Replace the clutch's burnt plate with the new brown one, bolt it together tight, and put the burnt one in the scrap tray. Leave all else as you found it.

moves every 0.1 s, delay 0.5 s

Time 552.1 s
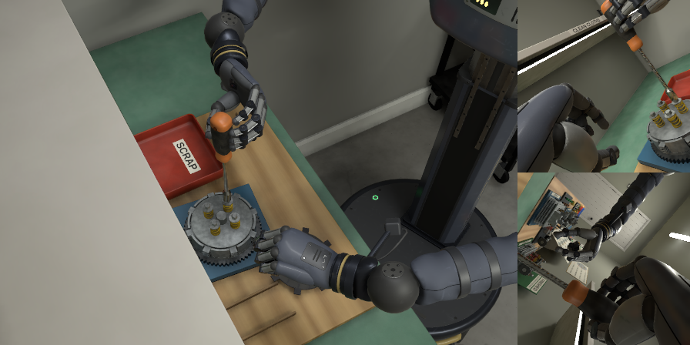C556 R486709411454502411589502454028t515526624i521568625m504569625r487569622l472567609e514710537 L504735371444579526572561467013t515473624i515434625m507457574r490460566l479461560e622706367

R501502500500508500500
R500500500
hold
hold
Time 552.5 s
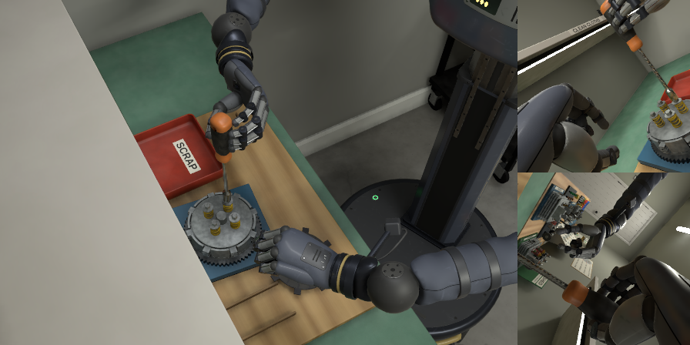C556 R486709410447503415585502447028t515526624i521568625m504569625r487569622l472567609e513707539 L504735371444579526571561467013t515473624i515434625m507457574r490460566l479461560e622706367

hold
hold
hold
R501499499
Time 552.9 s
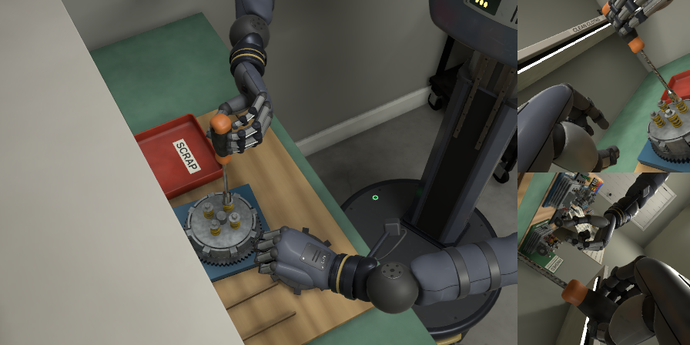C556 R486710410437503423578502437028t516526624i521568625m504569625r488568622l472567609e508700541 L503735371444579526572561467013t515473624i515434625m507457574r490460566l479461560e622706367

hold
R501499500
hold
hold
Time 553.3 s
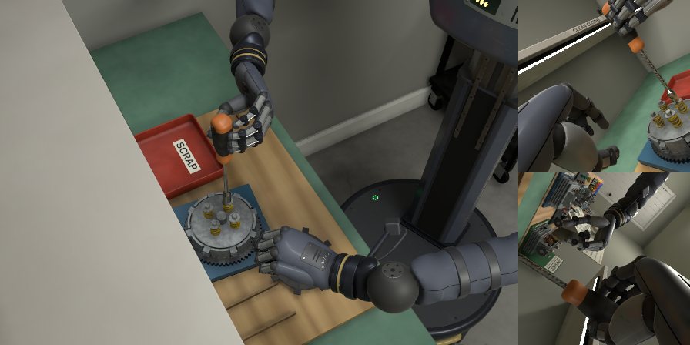C556 R486709410437503422578502437028t516526624i521568625m504569625r488568622l472567609e508700541 L504735371444579526572561467013t515473624i515434625m507457574r490460566l479461560e622706367

R500501500t503531488i499484495m500493498r500494498
R501502499499501499500t504541482i499479493m501491497r500492497
R503501497499506499500t504541481i499478493m501490497
R504499497499512500500t505542480i499477492m501489496l500499500
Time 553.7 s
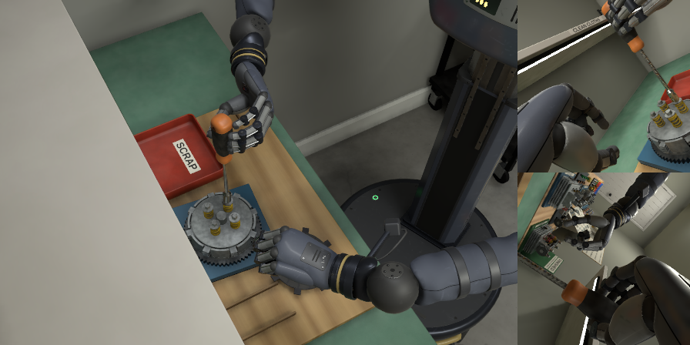C556 R486709410437503422578502437028t516526624i521568625m504569625r488568622l472567609e507700541 L504735371444579526572561467013t515473624i515434625m507457574r490460566l479461560e622706367

R501499499500516500500m500489497r501493498
R501501499500517499500
R502501499500517499500
R503500498500517500500
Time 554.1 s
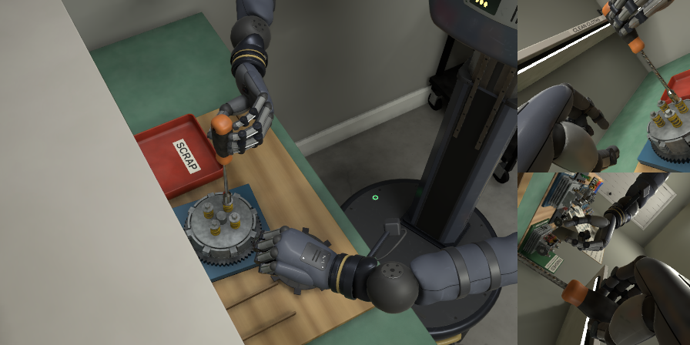C556 R486710410436503423577501436027t515526624i521568625m504569625r487568622l472567609e508701541 L504735371444579526572561467013t515473624i515434625m507457574r490460566l479461560e622706367

R502500498500518500500
R502501497500518500500
R502501497500518500500
R502501497500518499500
